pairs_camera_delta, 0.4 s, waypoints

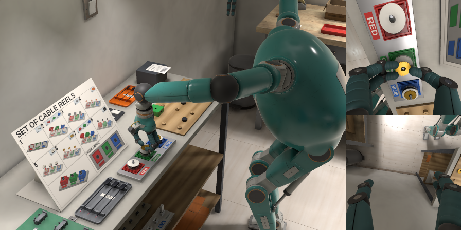R 308 -549 2379, 0 85 53, -25 51 -82, 126, tips 0 -75 146, 12 74 147, -12 74 147. L -102 123 1730, -1 85 52, -75 -35 56, 19, tips 0 19 130, 12 -17 131, -12 -16 131. Base. Camera 1058, 0 -85 -53

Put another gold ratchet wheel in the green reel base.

L: position x=+0 y=+7 z=+5 grip=-2 thumb thumb_x=+0 thumb_y=+0 thumb_z=+0 index index_x=+0 index_y=+0 index_z=-1 middle middle_x=+0 middle_y=+0 middle_z=+0 | base forward=+0 left=+0 turn_left=+0.0
